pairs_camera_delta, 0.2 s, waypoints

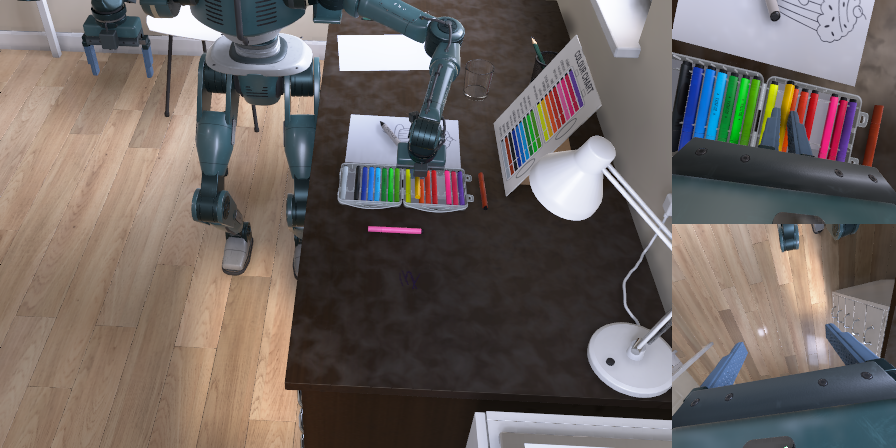R -472 -341 1599, -1 71 70, 100 5 -3, 110. L 200 -124 1772, 3 35 94, 100 6 -5, 12. Base. Camera 1937, 1 -72 -70

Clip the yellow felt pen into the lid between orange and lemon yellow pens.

R: position x=+0 y=+0 z=+0 rotation rx=-0.5 ry=+0.3 rz=-0.3 | L: position x=-5 y=+4 z=+4 rotation rx=+0.1 ry=-0.1 rz=+0.0 grip=-4 | base forward=+0 left=+0 turn_left=+0.0
